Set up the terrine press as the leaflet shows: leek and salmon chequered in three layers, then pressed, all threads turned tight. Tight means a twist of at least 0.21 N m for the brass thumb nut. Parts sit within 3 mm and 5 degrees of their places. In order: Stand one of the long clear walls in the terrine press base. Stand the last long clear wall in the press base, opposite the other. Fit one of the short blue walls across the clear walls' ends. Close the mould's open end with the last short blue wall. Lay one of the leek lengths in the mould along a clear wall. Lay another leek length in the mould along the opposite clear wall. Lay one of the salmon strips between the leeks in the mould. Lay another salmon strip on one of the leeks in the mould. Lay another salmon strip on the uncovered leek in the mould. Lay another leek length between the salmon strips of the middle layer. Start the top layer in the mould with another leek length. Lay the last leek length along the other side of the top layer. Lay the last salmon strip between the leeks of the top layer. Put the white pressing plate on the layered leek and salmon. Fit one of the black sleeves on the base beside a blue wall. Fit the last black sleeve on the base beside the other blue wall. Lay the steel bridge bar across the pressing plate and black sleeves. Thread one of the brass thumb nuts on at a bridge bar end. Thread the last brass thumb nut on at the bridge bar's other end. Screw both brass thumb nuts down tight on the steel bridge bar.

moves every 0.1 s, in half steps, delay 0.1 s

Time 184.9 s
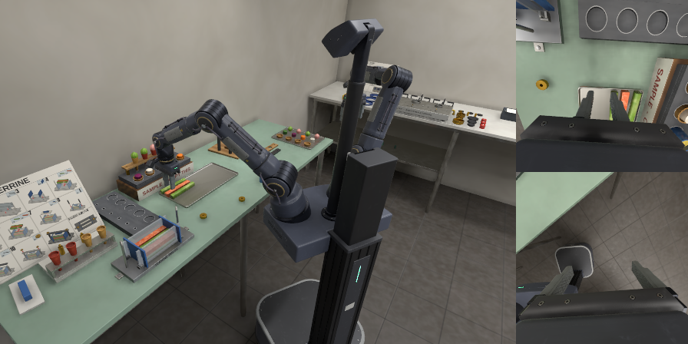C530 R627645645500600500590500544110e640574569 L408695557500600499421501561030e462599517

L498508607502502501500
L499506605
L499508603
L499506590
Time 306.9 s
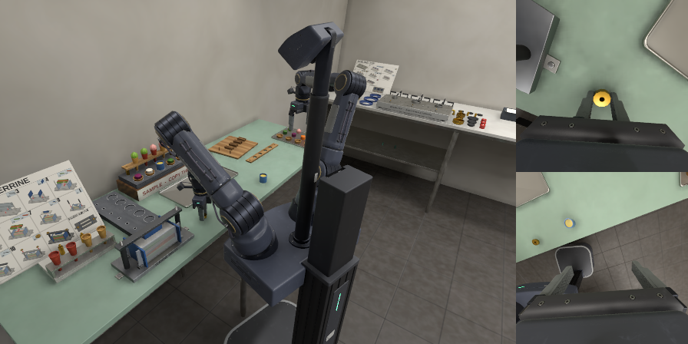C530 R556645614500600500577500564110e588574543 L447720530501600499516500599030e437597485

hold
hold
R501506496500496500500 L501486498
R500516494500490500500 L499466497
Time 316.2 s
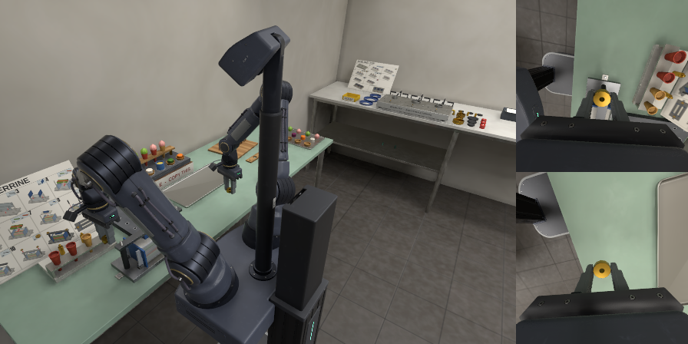C530 R473697547500600501423499564031e519578526 L387678446501600499416501554030e426578393

R453476444500464500500 L503528528502510501500
R453476444498466499500 L503512511
R453476446498466499500
R451474446500464500500
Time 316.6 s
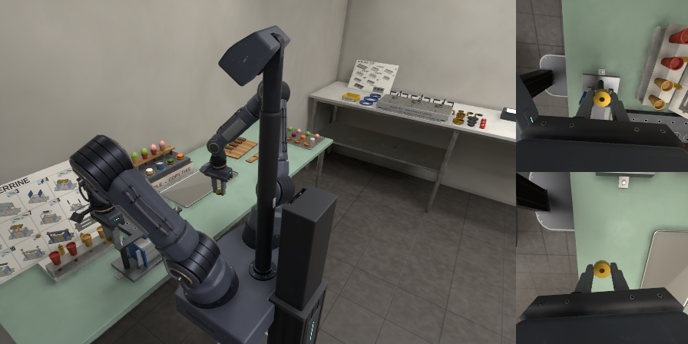C530 R462692536500600500409500541031e516577525 L387682450500600500418500557030e423579396

R451474446499464502500 L503498499500502500500
R453476446499466502500
R453476446500466500500
R453474446500464500500
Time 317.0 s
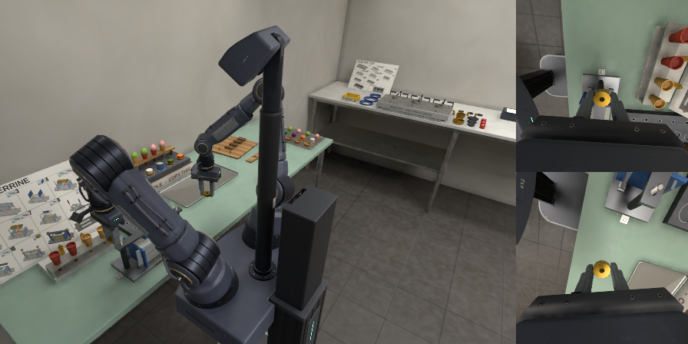C530 R451686524500600501401500516031e511577524 L388682450500600500419500558030e423579396

R453474446500464500500
R454476449500466500500
R451478446497466501500
R451484446497464501500
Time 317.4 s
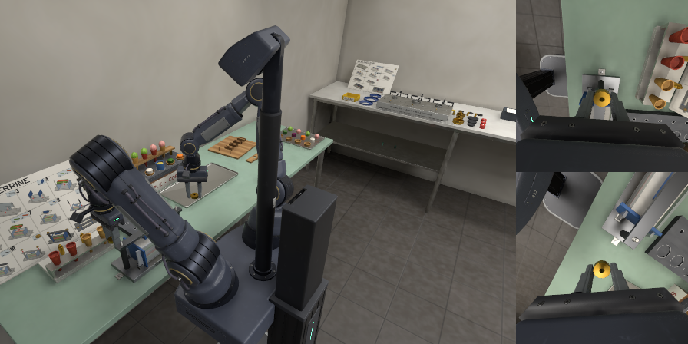C530 R440681512500600500401500489031e504578523 L388682450500600500419500558030e423579396

R454494447500464500500
R458502450500468500500
R460508455499470502500
R471508467499478502500
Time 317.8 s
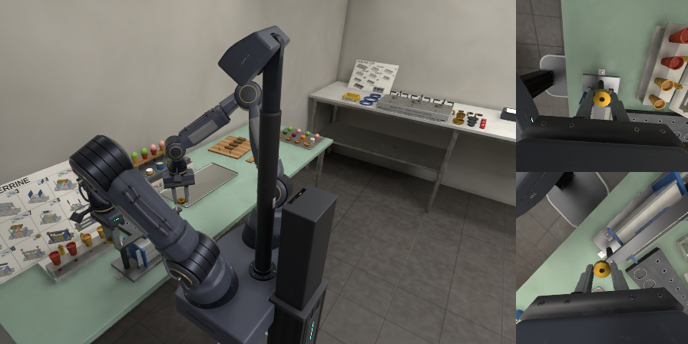C530 R430682502500600500407500464031e493581523 L387682450500600500419500558030e423579396

R484504480500486500500
R495500490
hold
R502498501
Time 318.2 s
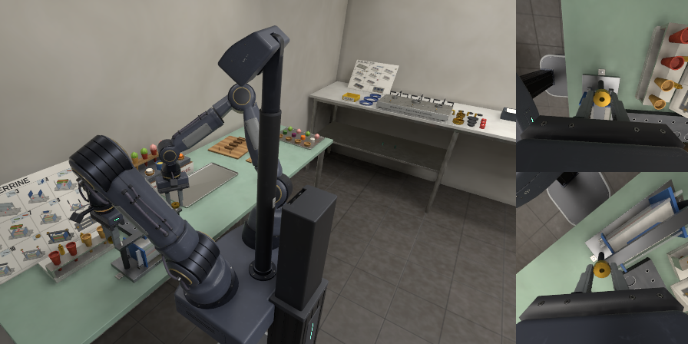C530 R427682499500600500409500458031e490583522 L388682450500600500419500558030e423579396

hold
hold
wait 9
R501502511 L509500509
R500504519499500502500 L518504516
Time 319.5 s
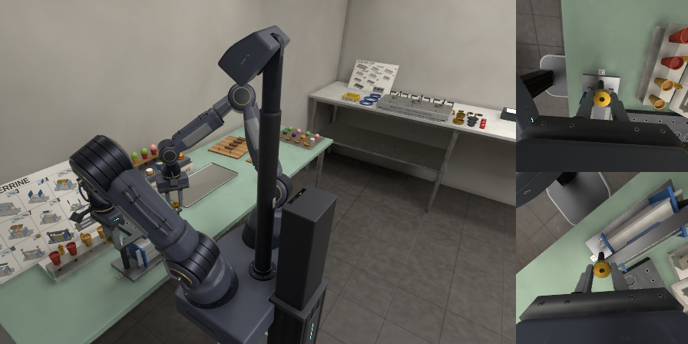C530 R427682500500600500409500458031e490583523 L388682450501600500419500558030e423579396

R499504523 L521504520499500502500
R497504520 L519502519501500503500
R498506512 L513504513
R501506504 L505506504
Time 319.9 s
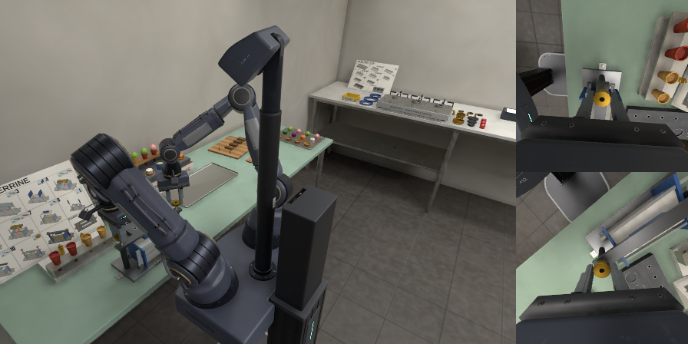C530 R426684504500600499409499459031e490584524 L391684454499600500419499558030e422579398

R502506501 L503506499
R503506499 L501506498
R503506499 L501506498
R503506499 L503506499
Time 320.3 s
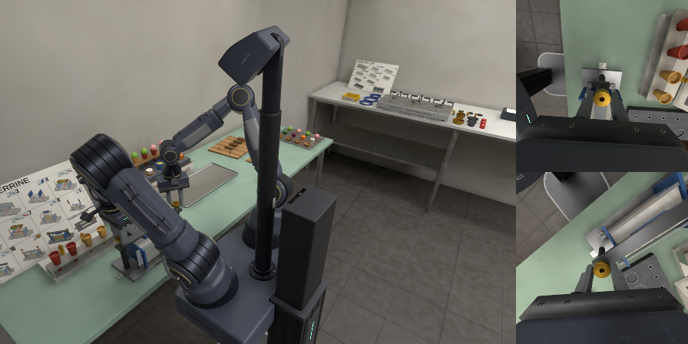C530 R426686504500600500409500458031e489584525 L391685454499600500419499558029e422579399

hold
hold
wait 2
R503502499 L502502501
R503506499 L502504501
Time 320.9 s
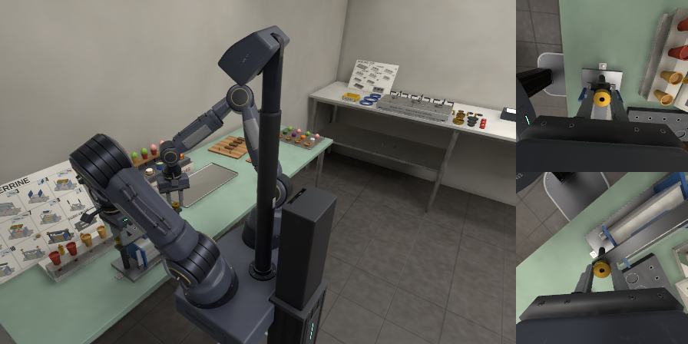C530 R426686504500600500409500458031e489584525 L391686454499600500419499558029e421580399

R502506501 L502506501
R502506501500506500500 L502506501500506500500
R502504501500540500500 L504504501500544500500
R504500499500578500500 L504500501500584500500
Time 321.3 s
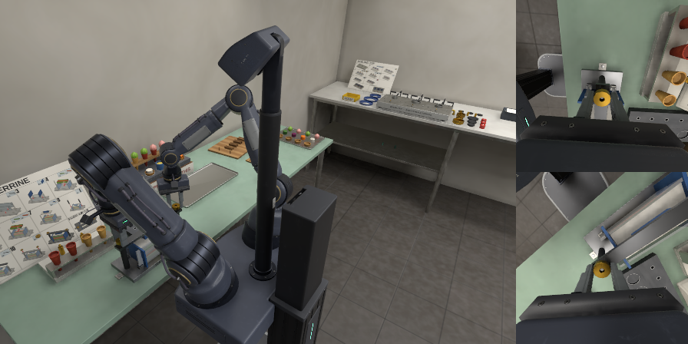C530 R426688504500600500405500470031e488584524 L391688454500600500427500569029e420580400

R503500499502594501500 L504498501502602501500
R502500501500598500500 L504498501502608501500e484512484
R502500501500596500500 L503498503500606500500
R502500501500596500500 L503498503500604500500
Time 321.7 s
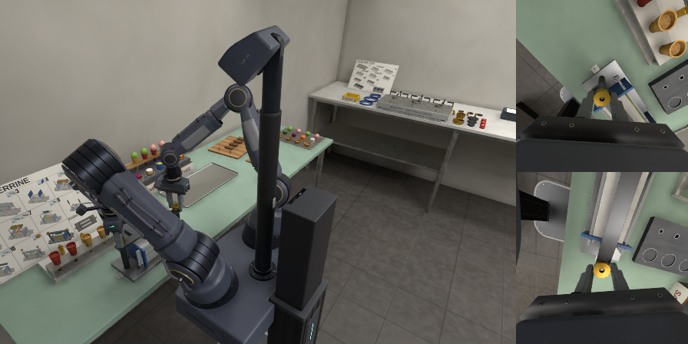C530 R426688504500600500409500542031e488582518 L391688454500600500497500600029e417582397

R502500501500596500500 L503498503502606501500
R502500501500598500500 L503498503502608501500
R502500501500600500500 L503496503500608500500
R502500501500598500500 L503496503500606500500e482516484
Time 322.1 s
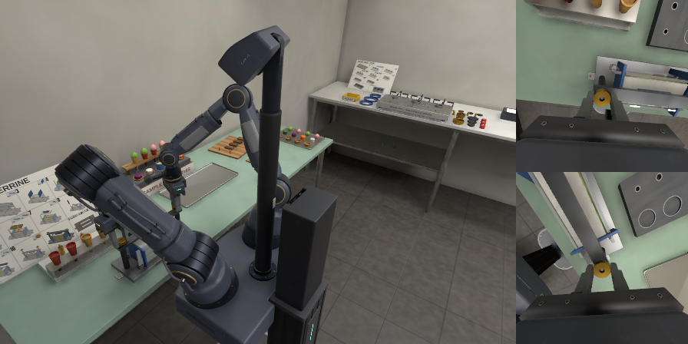C530 R427688504500600500460500592031e487580512 L391688453500600500569500573029e415584394

R502500501500598500500e493492464 L503496503503608499500
R502500501500596500500 L505496504503606499500
R501500503500598500500 L505496504502606501500
R501500503500596500500 L505496504502606501500
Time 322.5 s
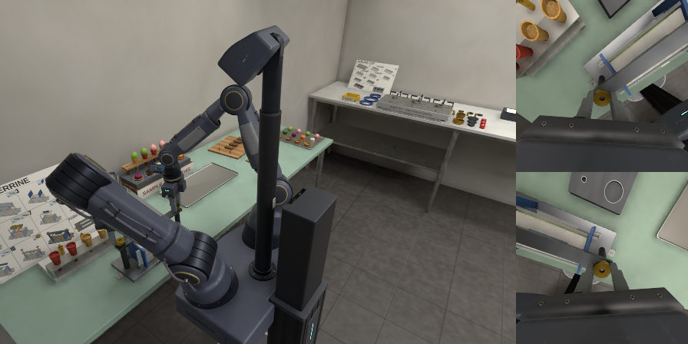C530 R427688504501600500534500594031e486578505 L391688453500600500600500500029e411587391

R501500503502596501500 L505496504500606500500
R501500503502596501500 L505496504500604500500
R501500503502596501500 L505496504503606499500e480522483
R501500503502596501500 L505496504503606499500
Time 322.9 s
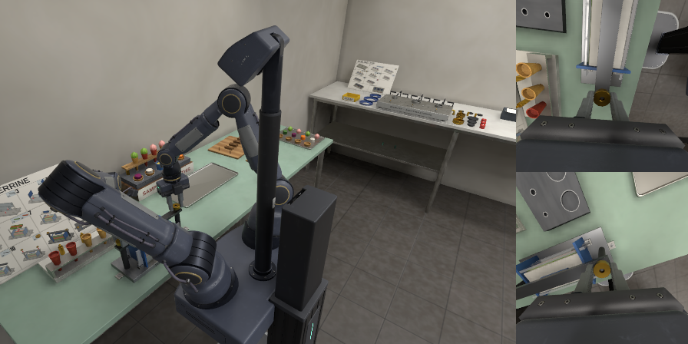C530 R426688504501600500583499556031e485577500 L391688453500600499577499437029e409589389

R503500503500598500500 L505496504502606501500
R503500503500596500500 L505496504500604500500
R503500503502598501500 L505496504500608500500e478528484
R503500503502596501500 L506496502502606501500
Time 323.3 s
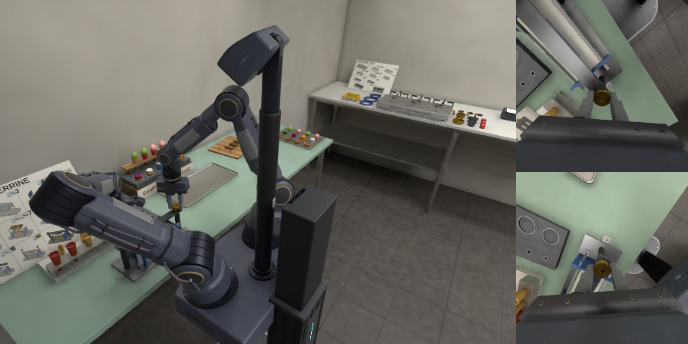C530 R426688504500600499599499485031e484577492 L391688454500600499508499400029e405594386

R503500503501598498500 L506496502502606501500
R503500503500590500500 L506496502500598500500
R503498503502556501500 L506496502500562500500
R503498503502520501500 L506494502500522500500
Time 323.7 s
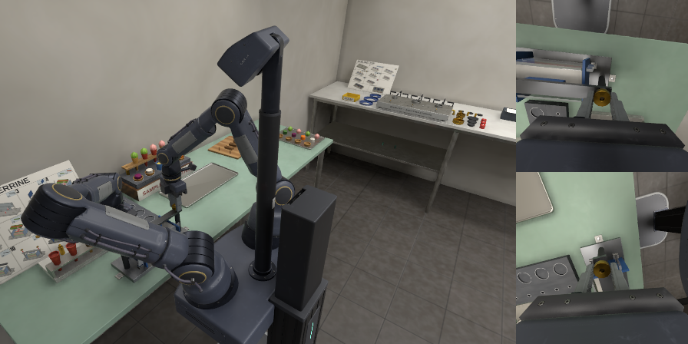C530 R426688504500600499566499425031e482578483 L391688454499600499437499422029e401600382

hold
hold
R503500503500498500513 L506496502500500500515
hold
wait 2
